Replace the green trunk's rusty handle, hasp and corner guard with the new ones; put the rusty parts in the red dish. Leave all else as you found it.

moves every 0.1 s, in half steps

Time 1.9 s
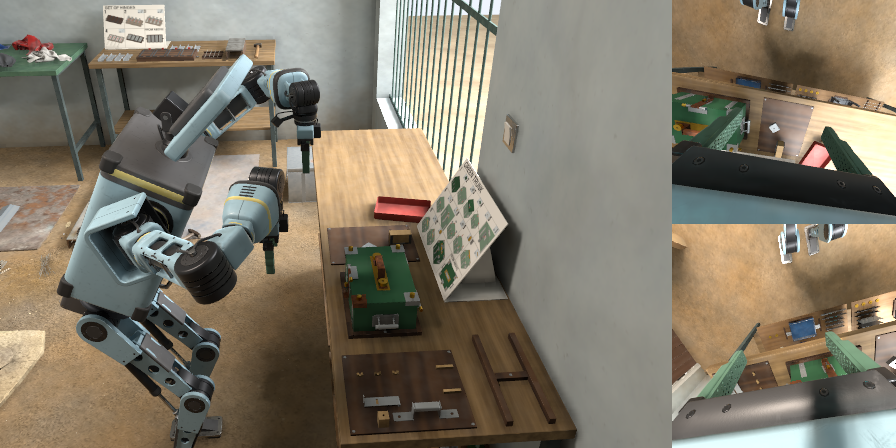C531 R461713559501600500497500600110e438671486 L479692652500600500496500600110e439653717

hold
B503498500
B511492499
B522485498
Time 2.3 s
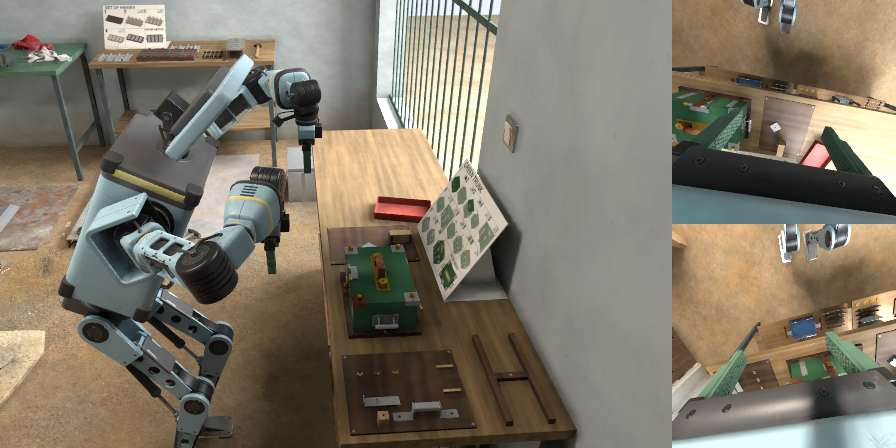C531 R463713557501600499497501600110e440671485 L481692651500600499496501600110e441653716

B533478498
B541472498
B546468497
B547467497
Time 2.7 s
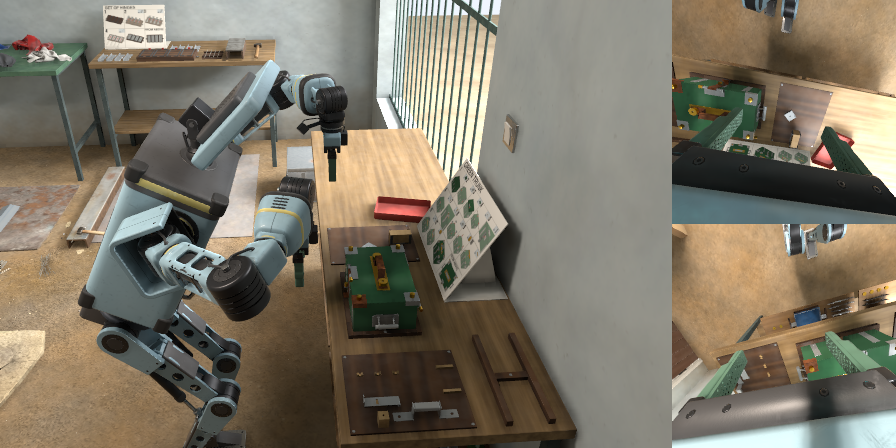C531 R483713544501600500498500600110e456671473 L501692637500600500497500600110e459653704

B546468497
B543471497
B536476497
B527482498
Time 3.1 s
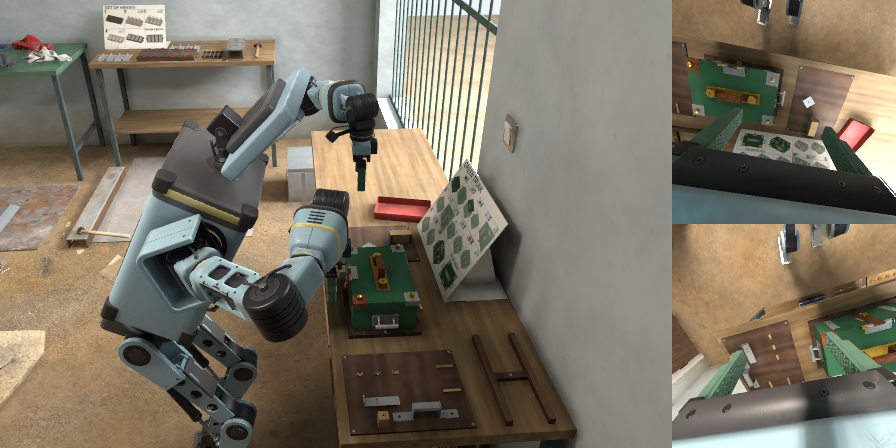C531 R501714531501600500498500600110e474671460 L520693624499600500498500600110e479653691

B517489499
hold
hold
R497498506500504500460 B500500500
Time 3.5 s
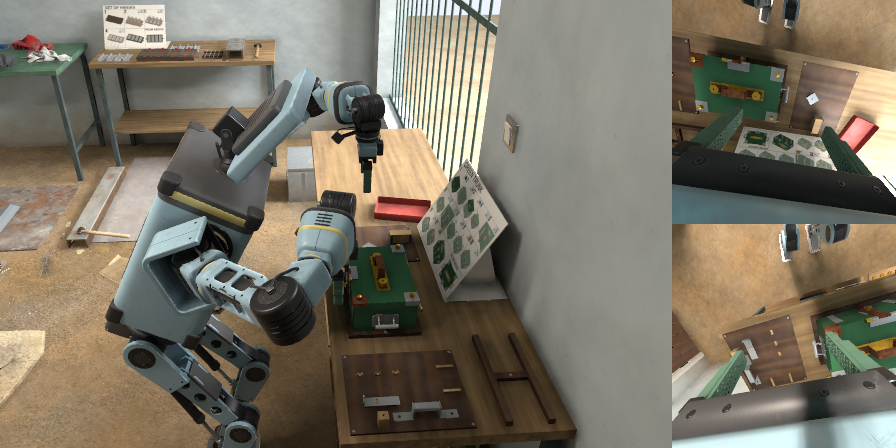C531 R503713530501600500499500600110e478671457 L522692623500600500498500600110e484653688

R505504509500524500460
R514512512500546502460
R517514521500568502460
R517512531500582500460e519484523
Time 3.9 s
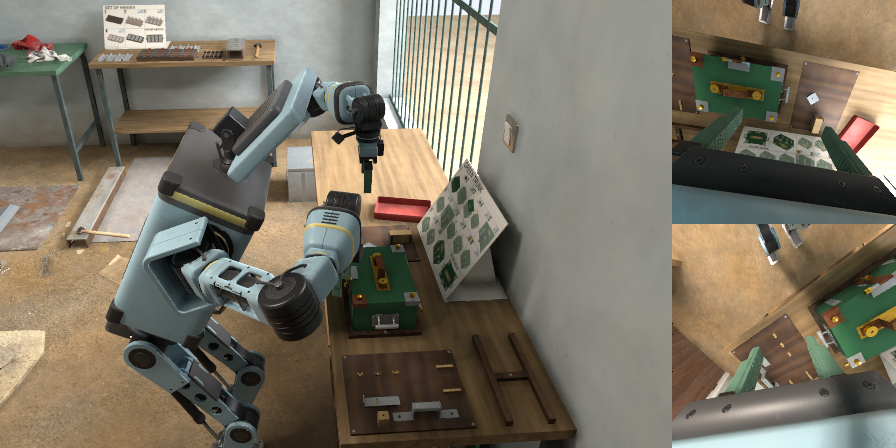C531 R506715533500600500538500593054e481671460 L522692623500600500498500600110e484653688

R519514533500590500471e520482527
R521516532500592500500e522488528
R522516530498590500500e522488528
R520516529498590500500e520484529
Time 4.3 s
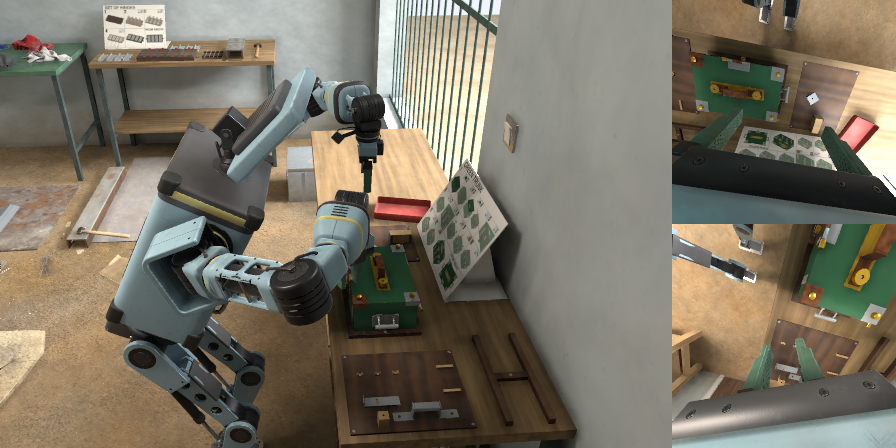C531 R510719540500600499588501548032e486667466 L522692623500600500498500600110e484652688

R519514531500592500500
R519514531500592498500
R522516530500590500500
R522516530500590500500e517486533
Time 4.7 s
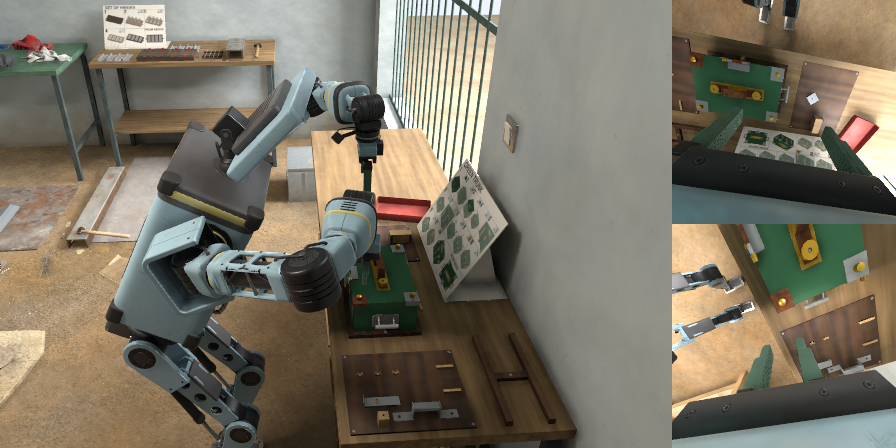C531 R515722547499600500598501481032e490665473 L522692623500600500498500600110e484652688

R521516532500592500500e515484533
R519514531498592500500e515486533
R520516529498590500500e515492531
R522514530500590498500e513488532
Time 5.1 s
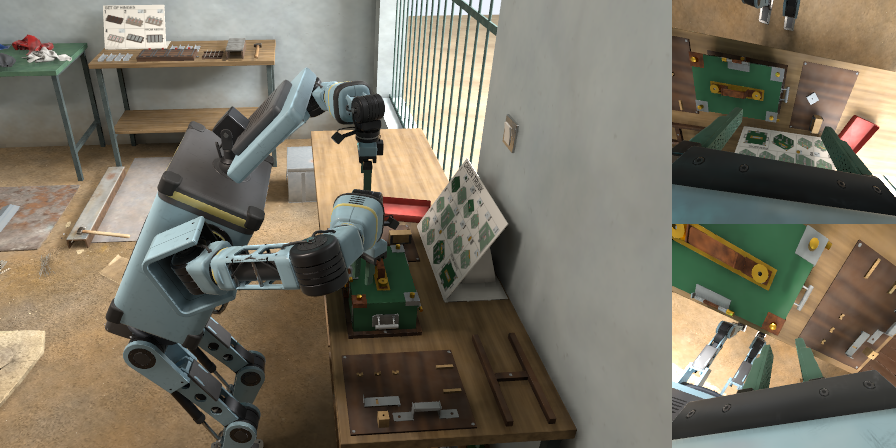C531 R519725553499600500564500423032e494662480 L522692623500600500498500600110e484653688

R520516529500590500500e513488534
R519514531500590500500e512488536
R521516532500592500500
R521514532498592500500
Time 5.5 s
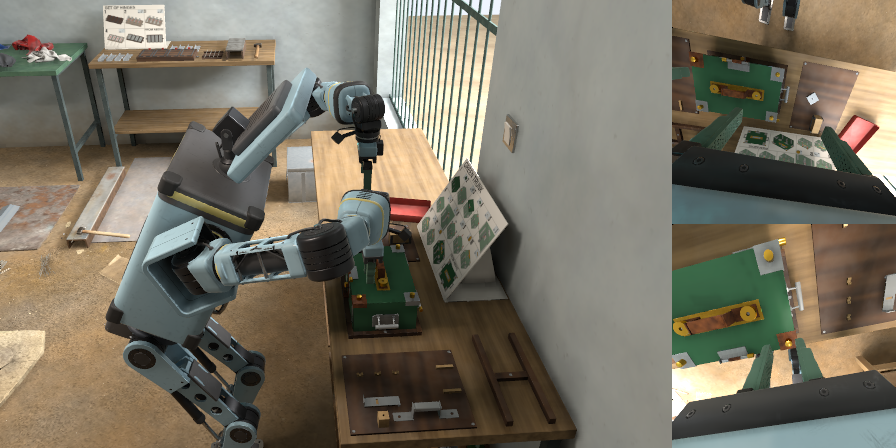C531 R524729560499600500500500400032e497660488 L522692623500600500498500600110e484653688

R519516531498592500500
R520516529500590500500
R522516530500590500500e508488540
R522516530500590500500
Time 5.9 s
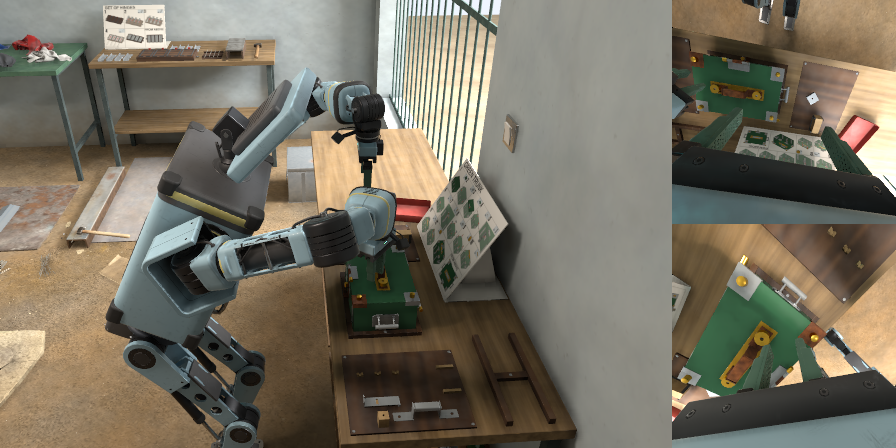C531 R529732567499600500436500423032e499659497 L522692623500600500498500600110e484652688

R519514531500590498500
R518514529498586500500
R517510523498570500500
R513508518500552500500
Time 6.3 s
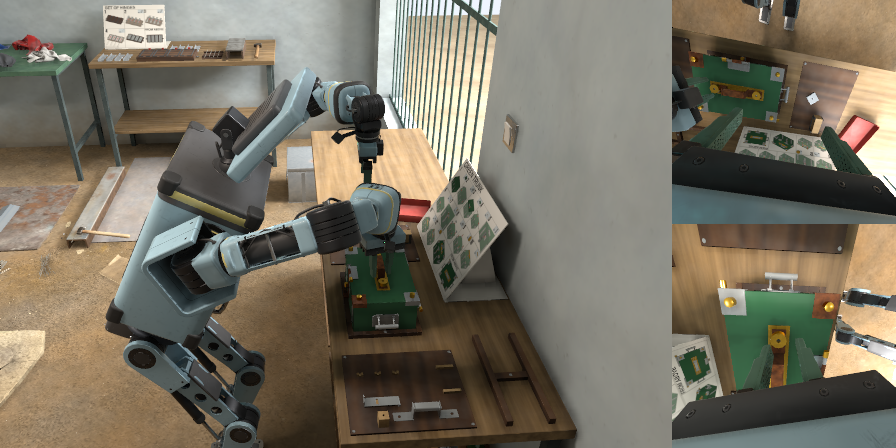C531 R532735573500600500404500470032e501657506 L522692623500600500498500600110e484652688

R507506509500528500500
hold
hold
hold
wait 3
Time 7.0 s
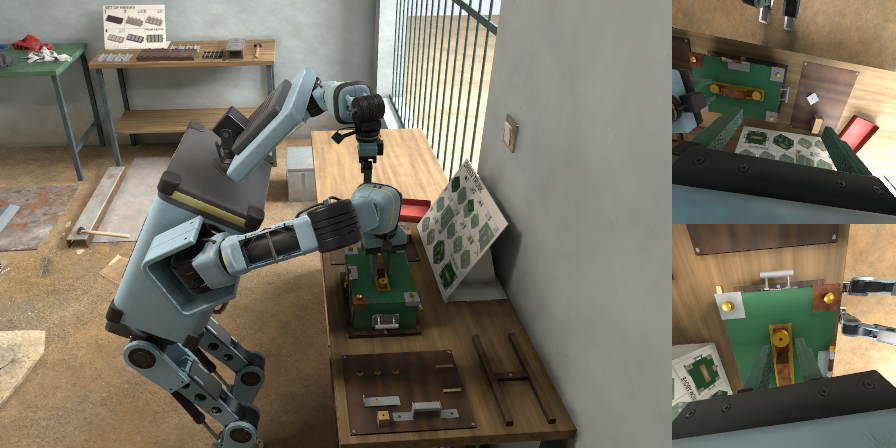C531 R533735573500600500402500478032e501657507 L522692623500600500498500600110e484652688

R504516499500512500500
R509530497500522500500
R507534497500516500500
R502526498
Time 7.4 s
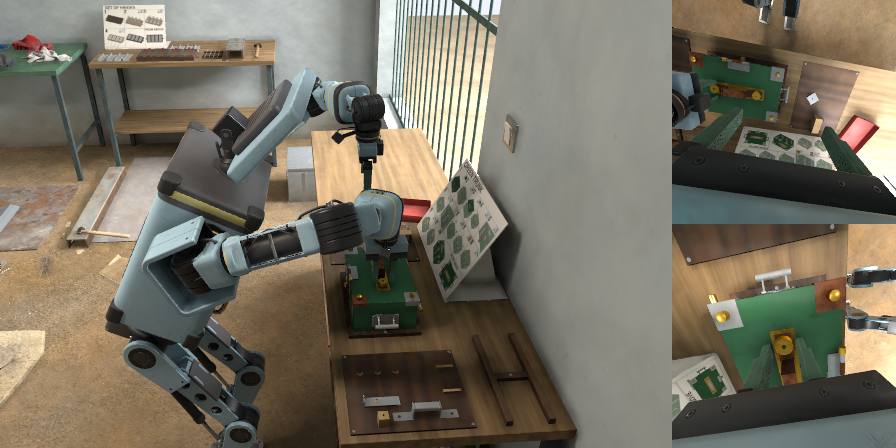C531 R534741573500600500401500488032e502659508 L522692623500600500498500600110e484652688

R500516500500502500500
hold
hold
R500500500500500500482
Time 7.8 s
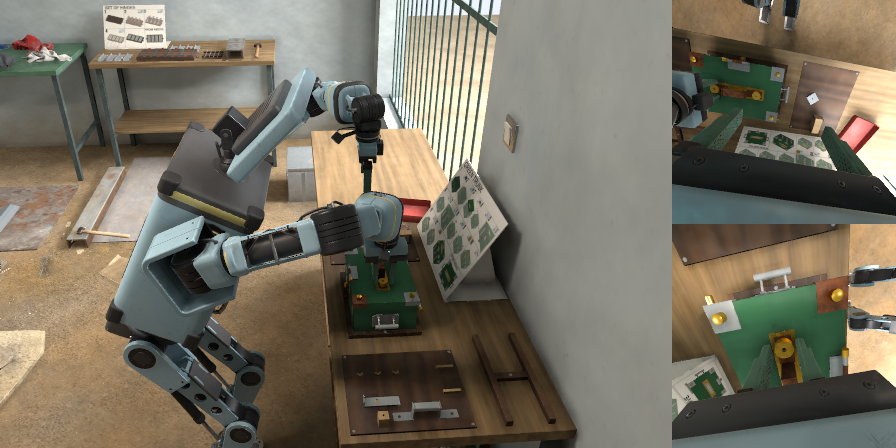C531 R534742573500600500401500489032e503660508 L522692623500600500498500600110e484652688

hold
hold
hold
R500500500500492500500
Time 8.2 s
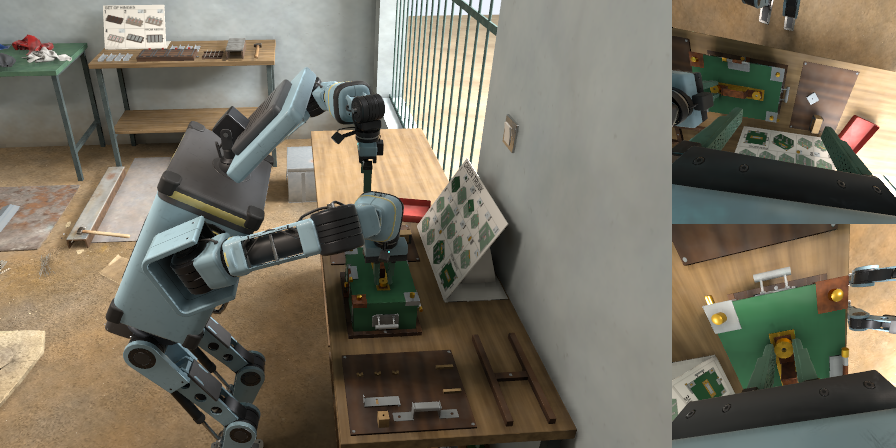C531 R534742573500600500401500489025e503660508 L522692623500600500498500600110e484652688

R500500500500454498500
R500500500502412498500e504512490
R500500500502394500500
R500500500502392500500
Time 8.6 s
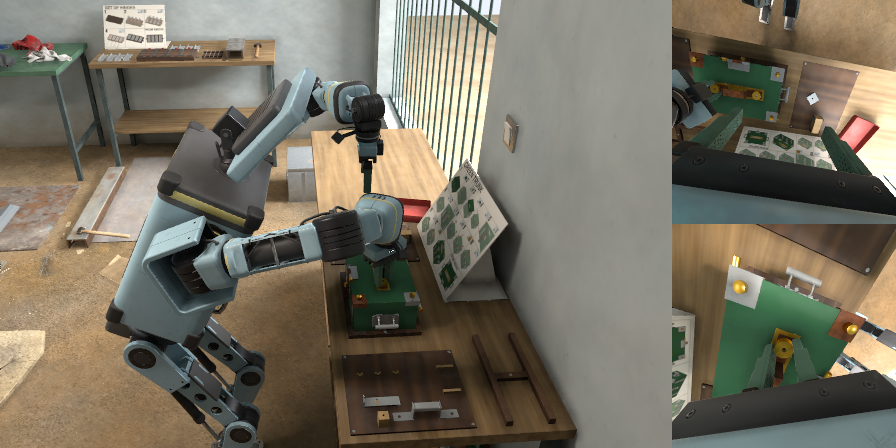C531 R534742573500600500427500432025e503663507 L522692623500600500498500600110e484652688

R500500500502390498500
R500500500502390498500
R500500500502390500500
R500500500502390500500e503516492
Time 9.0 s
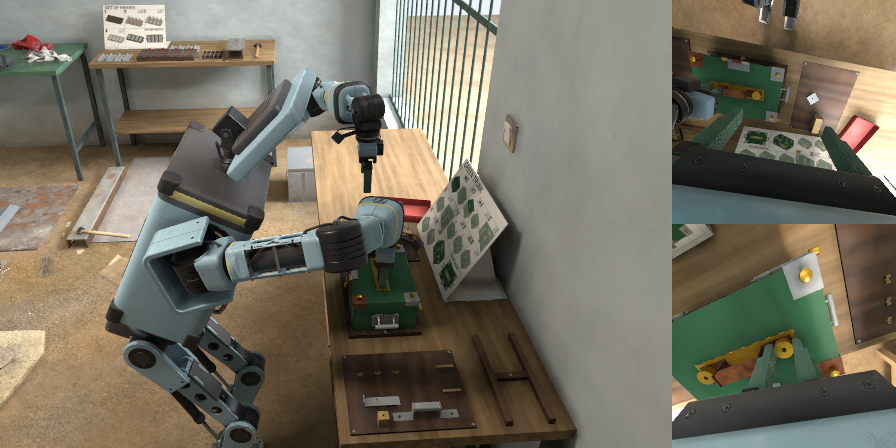C531 R534742573499600499501499400025e505668505 L522692623500600500498500600110e484652688

R500500500502390500500
R500500500502392500500
R500500500502392500500
R498500500504390501500e502514490
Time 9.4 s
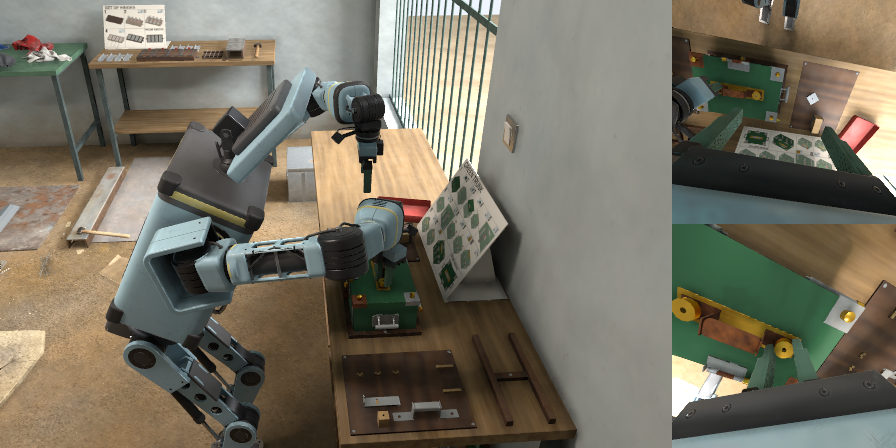C531 R534742573500600499574499433025e506672504 L522692623500600500498500600110e484652688

R498500500504390501500
R498500500502390500500
R500500500502390502500
R500500500500390502500e501508496
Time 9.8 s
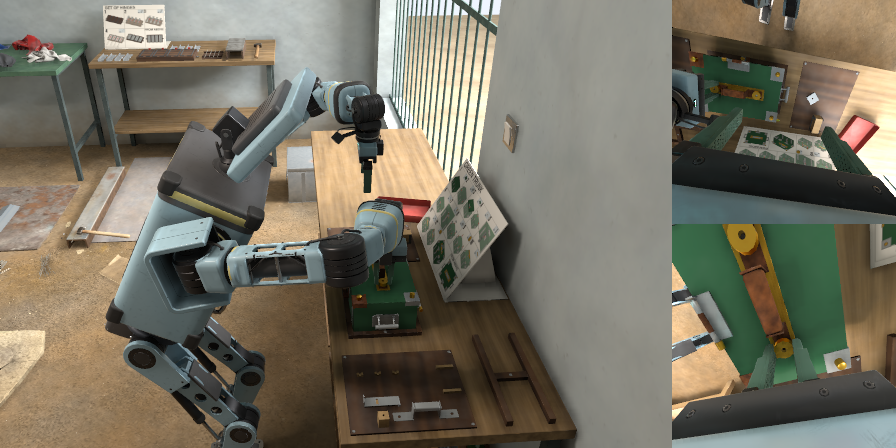C531 R534742573500600500600500510025e506675502 L522692623500600500498500600110e484652688

R500500500500390500500
R500500500500390500500
R500500500500390500500
R500500500502390500500
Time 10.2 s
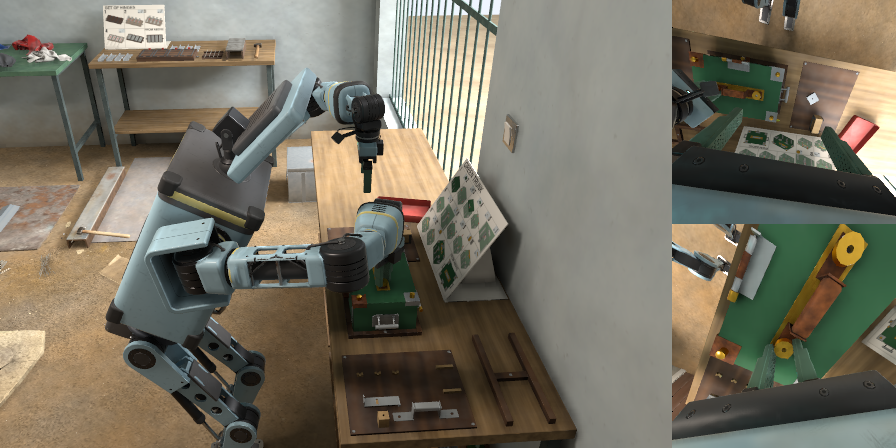C531 R534742573500600500560500580025e506677502 L522692623500600500498500600110e484653688

R500500500502392500500e501508496
R500498500500390500500
R500500500500390500500
R500498500502390500500
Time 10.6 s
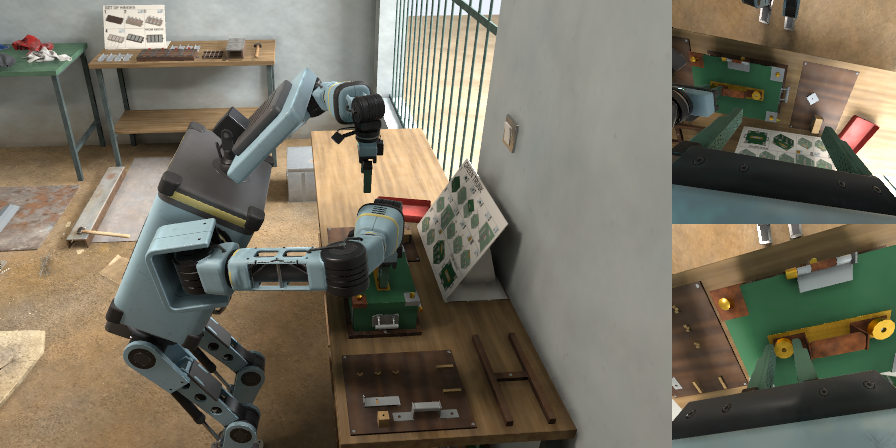C531 R534742573500600500482500598025e507680501 L522692623500600500498500600110e484653688

R500498500502390500500e499506494
R500498500502398500510
R500500500502436500507
hold
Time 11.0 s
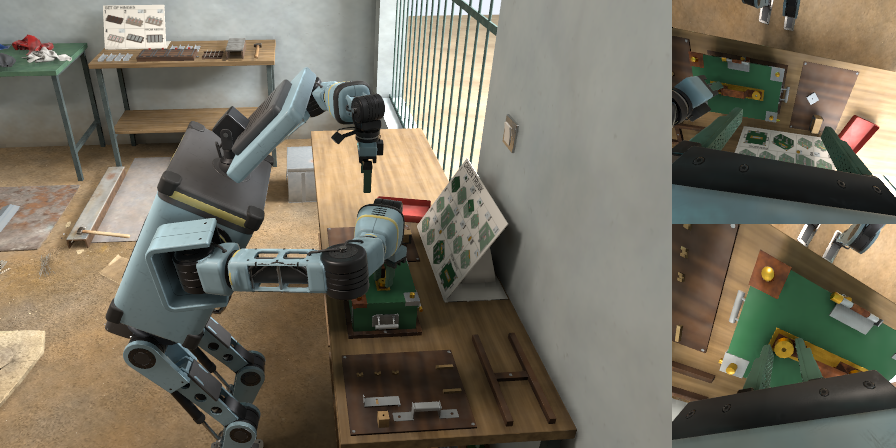C531 R534742573500600500430500572032e507681501 L522692623500600500498500600110e484652688

hold
hold
R500500500500500500500
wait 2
R500500500500544500500
R500500500500588500500
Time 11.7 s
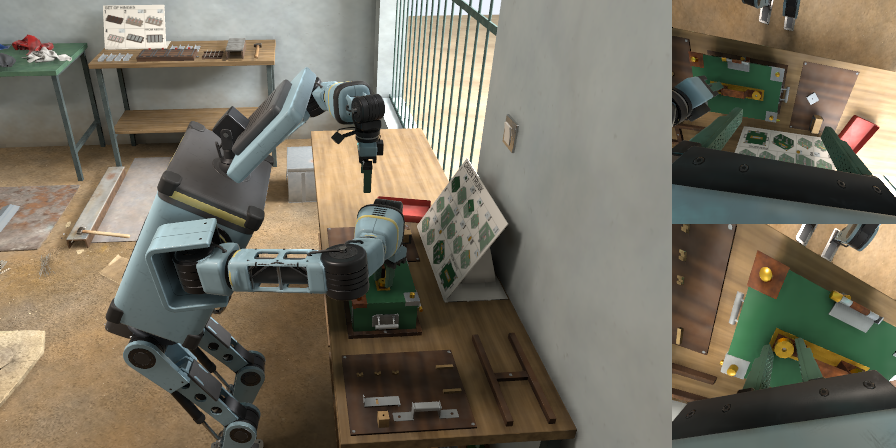C531 R534742573500600500440500580032e507681501 L522692623500600500498500600110e484652688

R500500500498604500500e499488504
R500500500498604500500
R500498500500604500500
R498500500500606500500e498488500
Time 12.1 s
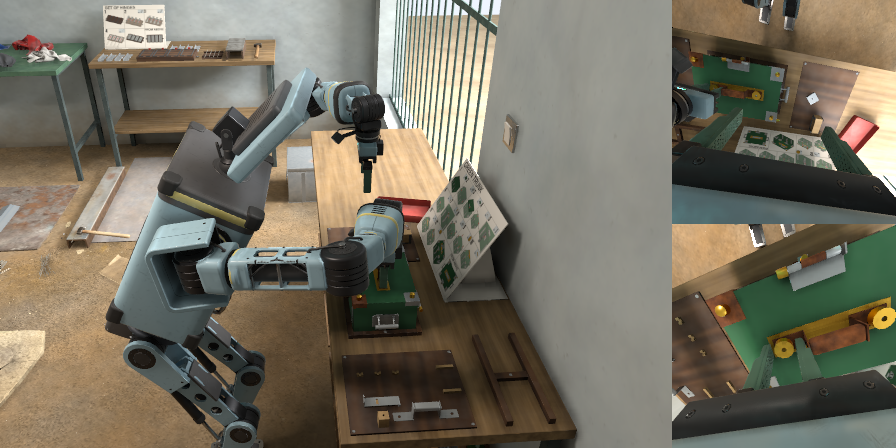C531 R534742573500600500514500599032e507679501 L522692623500600500498500600110e484653688

R500500500500606500500
R500500502500604500500
R500500500500604500500e499490504
R500500500500604500500
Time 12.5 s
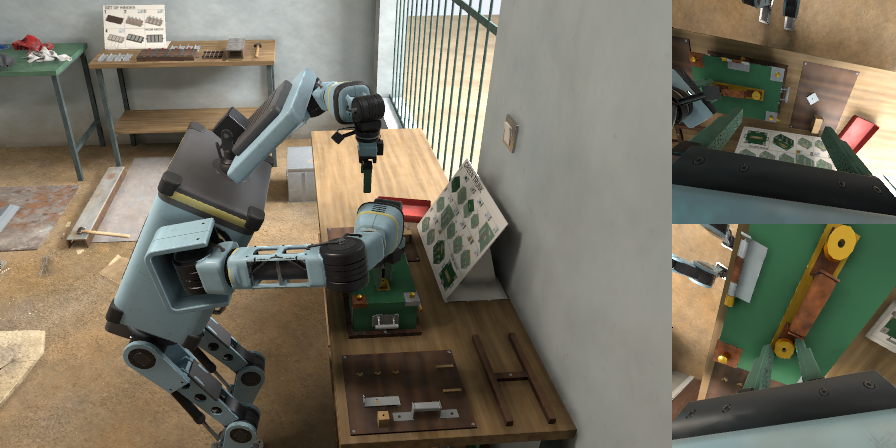C531 R534742573500600500580500560032e506677502 L522692623500600500498500600110e484653688

R500498500500604500500
R500500500500606502500e498486502
R500500500500606500500
R500500500498604500500
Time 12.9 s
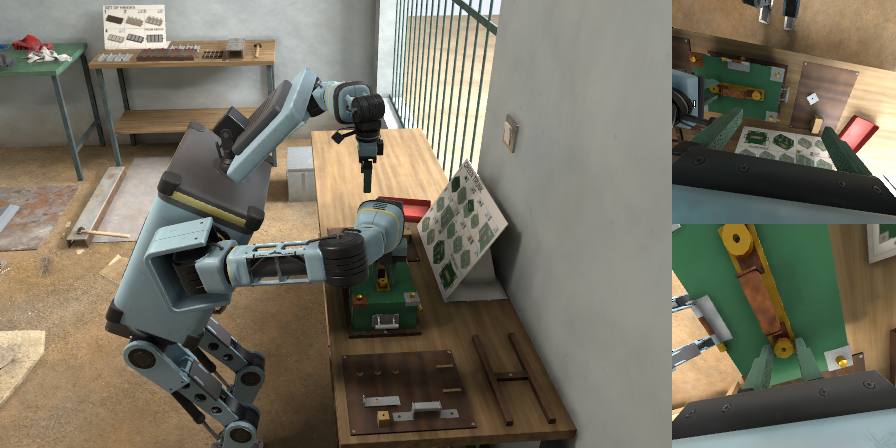C531 R534742573500600500599500485032e506674502 L522692623500600500498500600110e484652688

R500500500500604500500e497486504
R500500500500604500500
R500500500500606500500
R500500500500606500500e497484506
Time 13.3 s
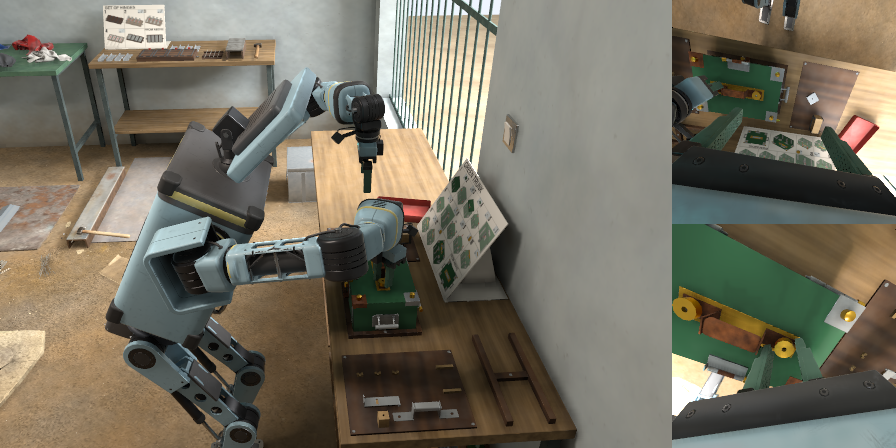C531 R534742573500600500559500419032e505671503 L522692623500600500498500600110e484653688

R500500500498604502500
R500500500498604502500
R500498500500604500500e495476507
R500500500500604500500
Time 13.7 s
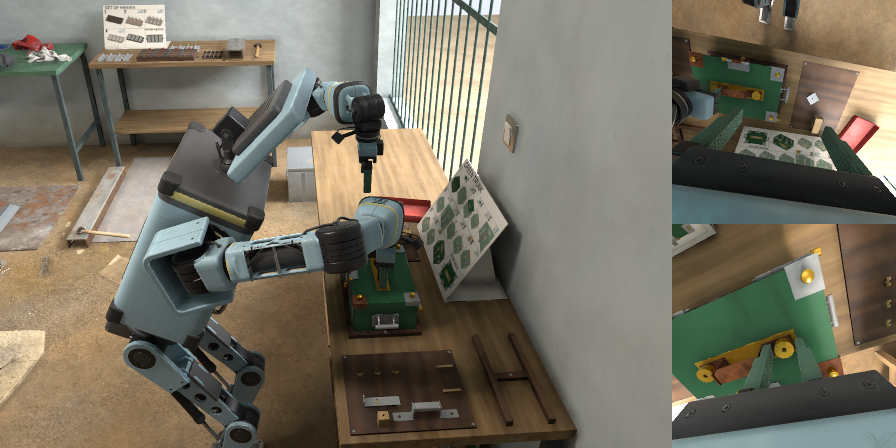C531 R534742573500600500484500401032e504667504 L522692623500600500498500600110e484652688

R500500500498604500500
R500502500498606500500
R500498500500604500500
R500498500500598500500
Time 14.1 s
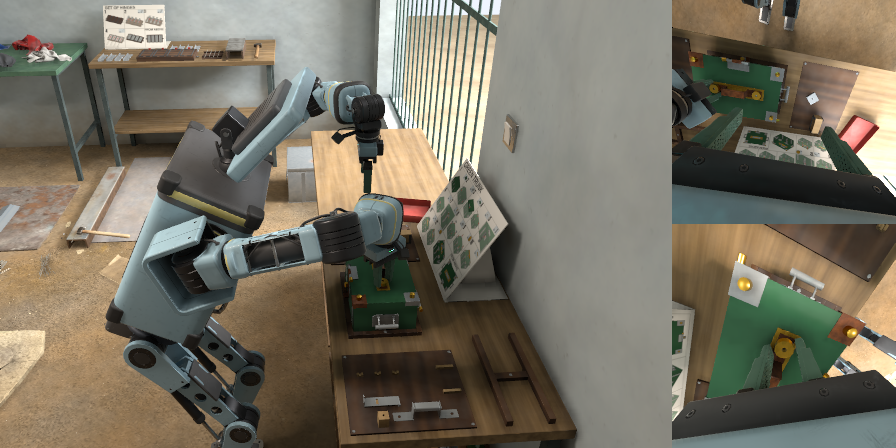C531 R534742573500600500418500442032e503663506 L522692623500600500498500600110e484652688

R500500500500562500500
R500500500
hold
R500500500500500500488
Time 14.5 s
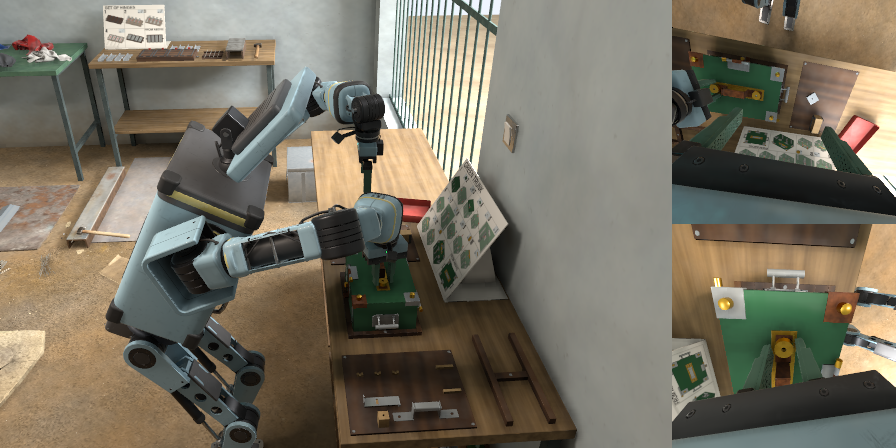C531 R534742573500600500406500466032e503662507 L522692623500600500498500600110e484652688

hold
hold
hold
R500500500500492500495
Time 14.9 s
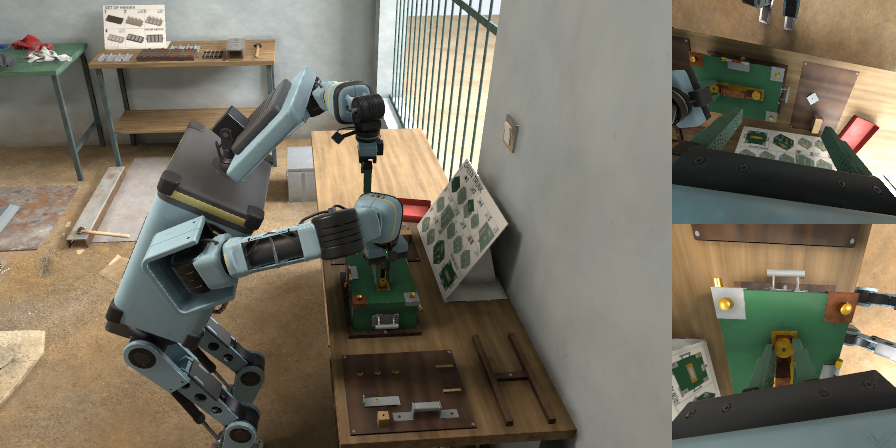C531 R534742573500600500406500467024e503662507 L522692623500600500498500600110e484652688

R500500500500454500500e500502500
R500500500500412500500
R500500500500394500500
R500500500502392500500
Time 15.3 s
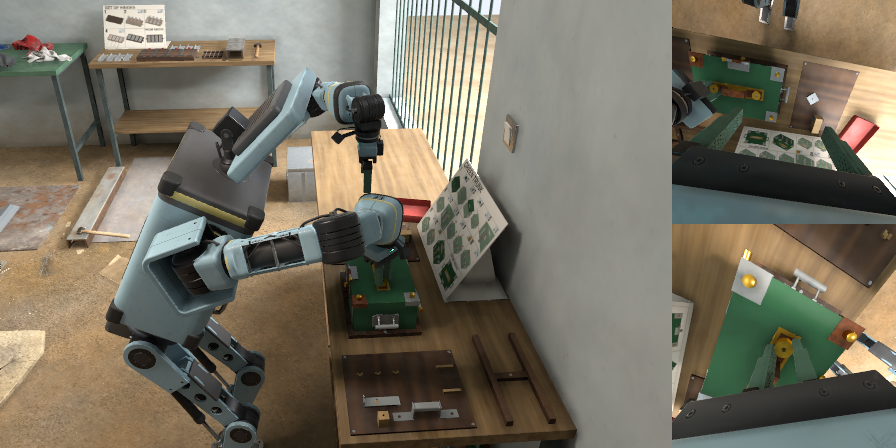C531 R534742573500600500437500423024e504664506 L522692623500600500498500600110e484653688

R500500500502390500500
R500500500500390500500
R500500500500390500500e503514494
R500500500502390500500
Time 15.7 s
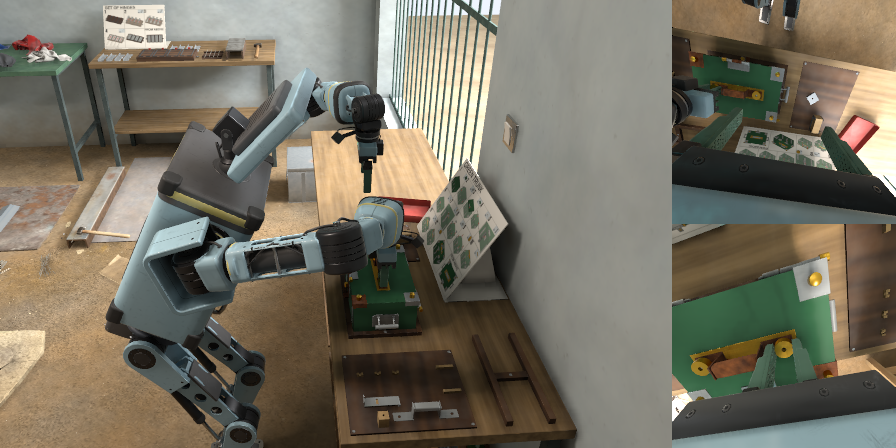C531 R534742573500600500514500401024e505669504 L522692623500600500498500600110e484653688

R500500500502390500500
R500500500502392500500
R500500500502390500500e503512496
R500500500502390500500
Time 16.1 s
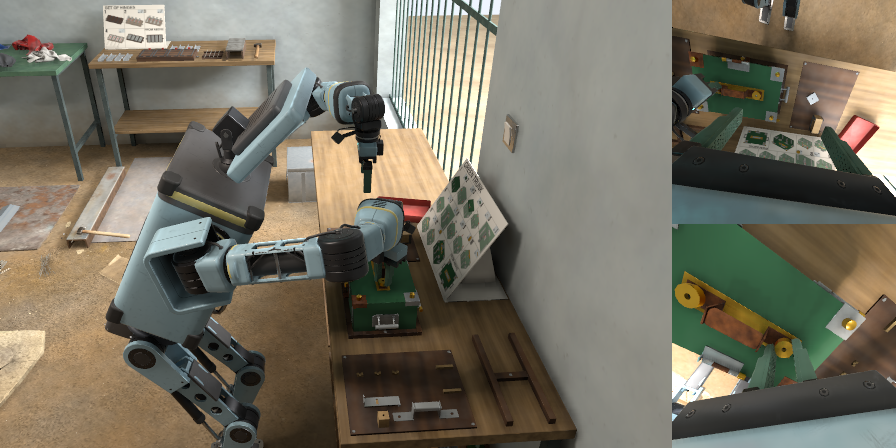C531 R534742573500600499582500443024e506672503 L522692623500600500498500600110e484652688

R500500500502390500500
R500500500502390500500
R500500500502390500500
R500500500500392500500e502508500
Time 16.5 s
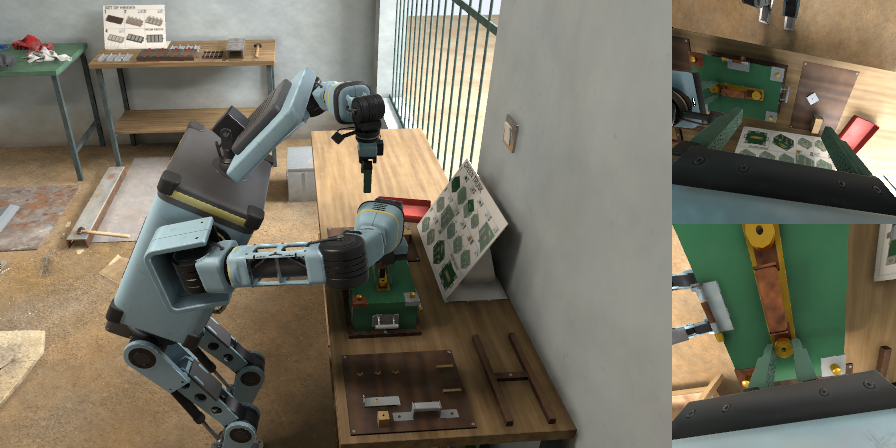C531 R534742573500600500597500523024e506676502 L522692623500600500498500600110e484652688

R500500500500390500500
R500500500500390500500
R500500500502390500500
R500500500502390500500e501510496
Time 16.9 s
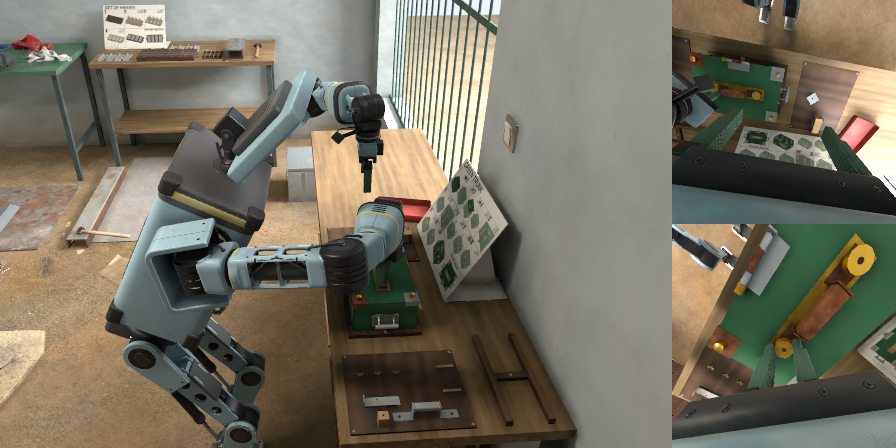C531 R534742573500600500550500587024e506678501 L522692623500600500498500600110e484653688

R500500500502390500500
R500500500500390500500
R500500500502390500500e500506498
R500500500502390500500
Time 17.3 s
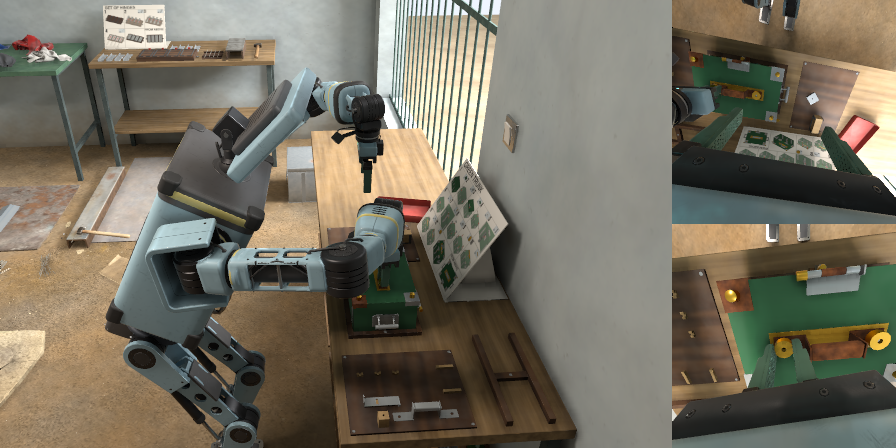C531 R534742573500600500469500595024e507680501 L522692623500600500498500600110e484652688

R500500500502392500500
R500500500502398500510
R500500500500436500509
R500500500500478500500
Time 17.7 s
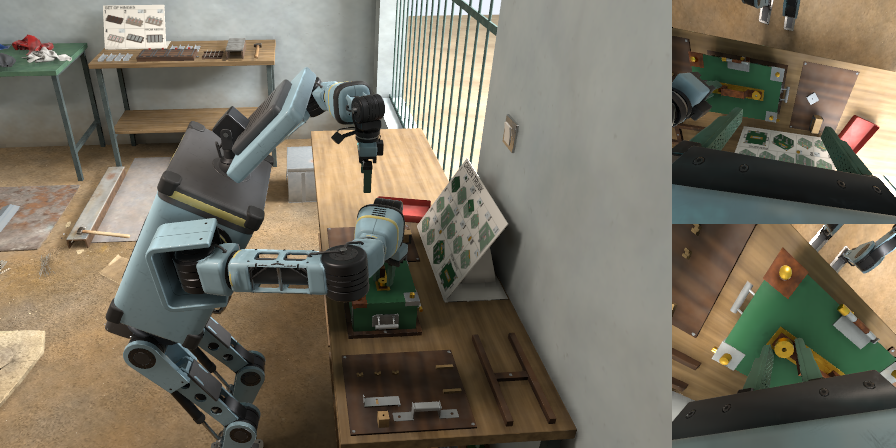C531 R534742573500600500416500555033e507682501 L522692623500600500498500600110e484652688

hold
hold
hold
R500500500500546500500e498492498
R500500500500592500500
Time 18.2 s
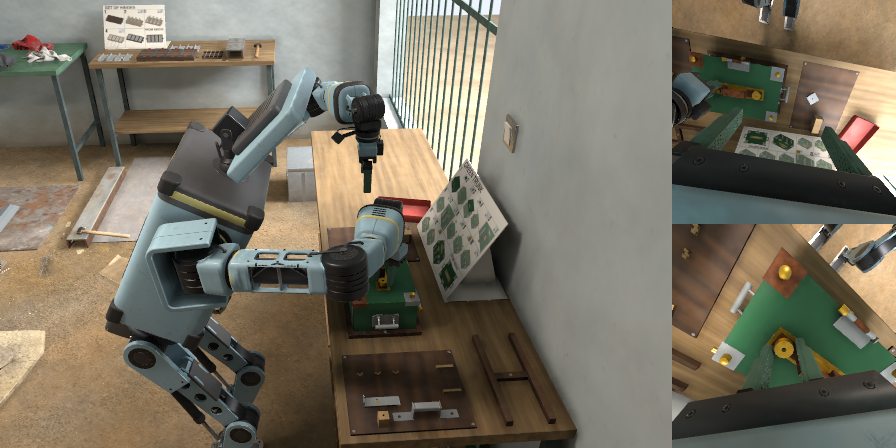C531 R534742573500600500423500564033e507682501 L522692623500600500498500600110e484653688

R500500500500608500500
R500500500500608500500e499486504
R500500500498610500500
R500500500498610500500
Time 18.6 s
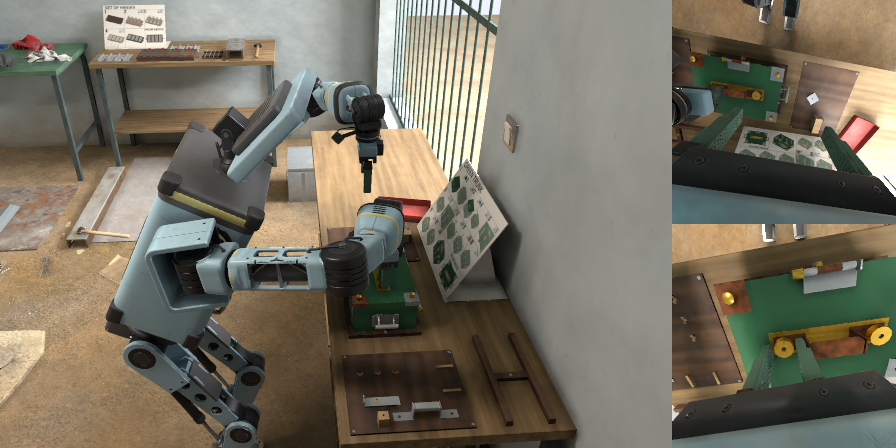C531 R534742573500600500495500600033e507679501 L522692623500600500498500600110e484653688

R500500500500610500500
R500500500500610500500
R500500500500608500500e498484502
R500500500500608500500
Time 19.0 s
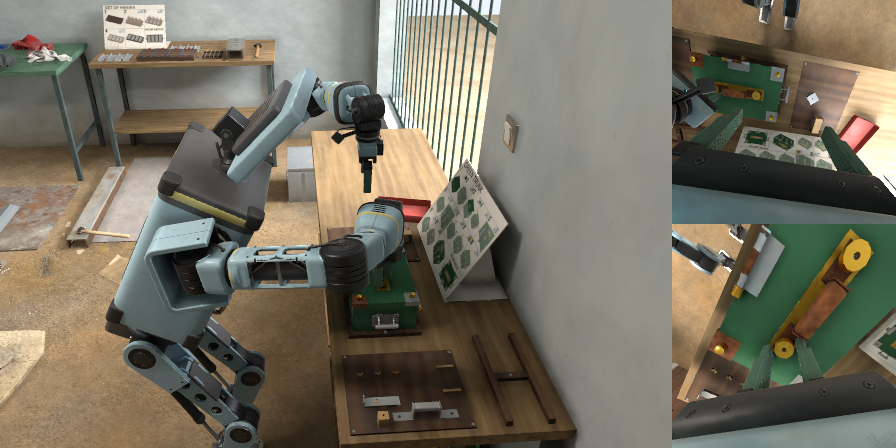C531 R534742573500600500570500571033e506677502 L522692623500600500498500600110e484653688

R498500500500610500500
R500500500500610500500
R500500500500610500500
R500500502500610502500e499486506
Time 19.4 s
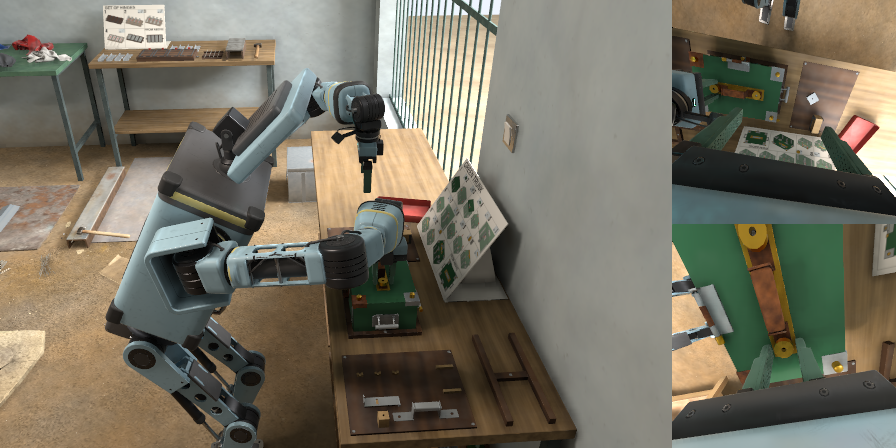C531 R534742573500600500600500497033e506675502 L522692623500600500498500600110e484653688

R500500500500608502500
R500500500498608500500
R500500500498610500500e497484506
R500500500500610500500
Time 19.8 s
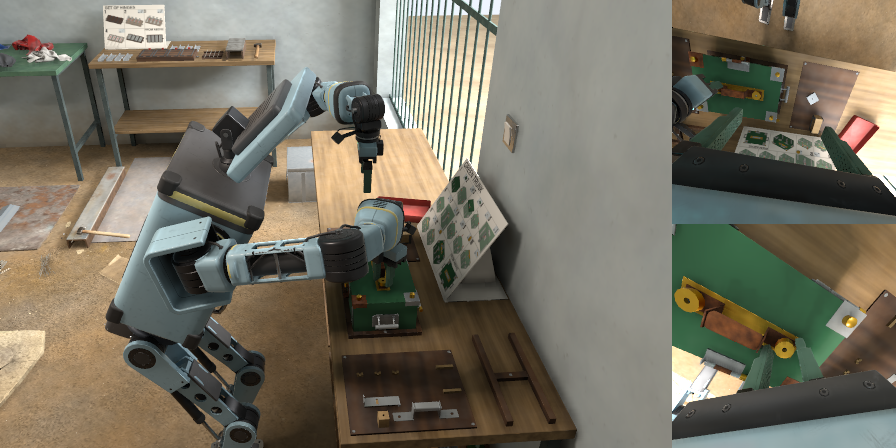C531 R534742573500600500566500424033e505672503 L522692623500600500498500600110e484652688

R500500500500610500500
R500500500498610500500e496480510
R500500500498608500500
R500500500500610500500
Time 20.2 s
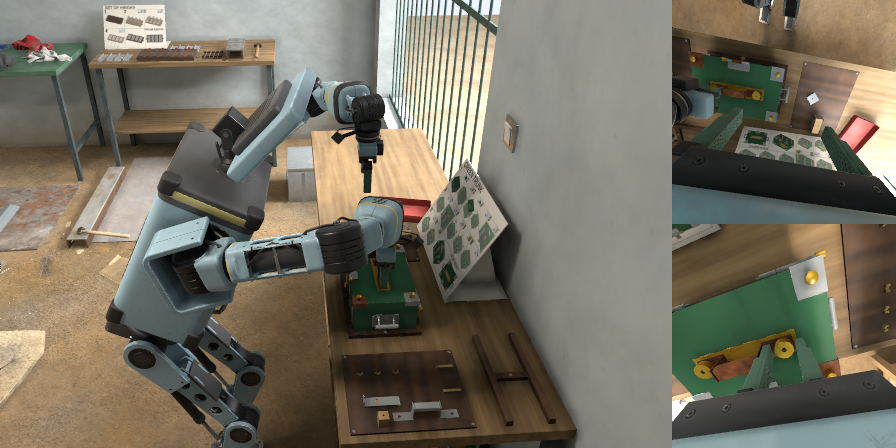C531 R534742573500600500489500401033e505668504 L522692623500600500498500600110e484652688

R500500500500610500500e495480507
R502498500500608500500
R500500500500610502500
R500500500500602502500
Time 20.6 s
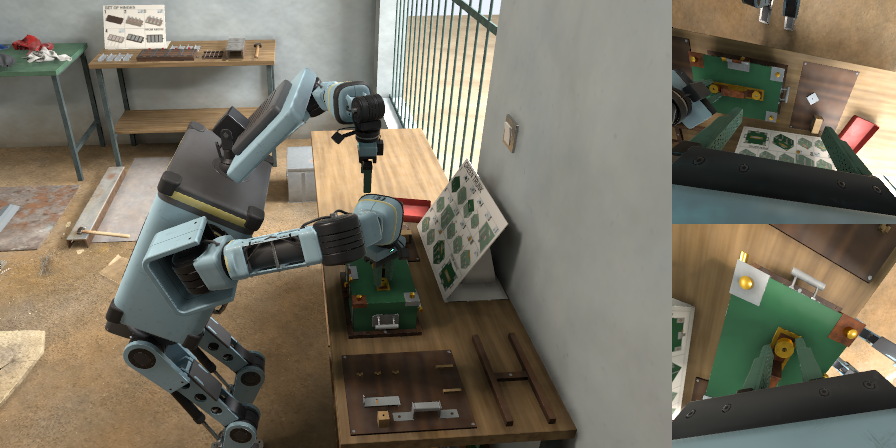C531 R534742573500600500419500441033e504664506 L522692623500600500498500600110e484653688

R500500500498564500500e494482509
hold
R498500500500502500500
R500500500500500500487
